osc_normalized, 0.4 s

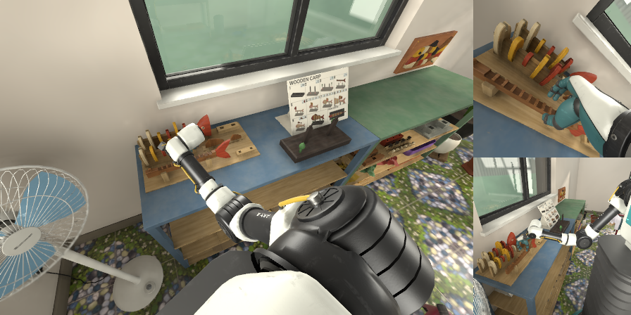R 598 -284 114, 0 0 -100, 94 -33 0, 38, tips 15 21 125, 24 73 125, 6 73 125, -10 40 66, -21 39 60. Base. Head -43 49. Camera 50 -56 740, 48 -45 -76, -68 -73 0

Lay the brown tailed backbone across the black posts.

[0.006, 0.002, -0.204, 0.000, 0.000, 0.000, 0.51, 0.000, 0.053, 0.000, 0.000, -0.046, -0.003, 0.000, -0.047, 0.000, 0.000, 0.000, 0.000, 0.000, 0.000, 0.000, 0.000, 0.000, 0.000, 0.000, 0.000]
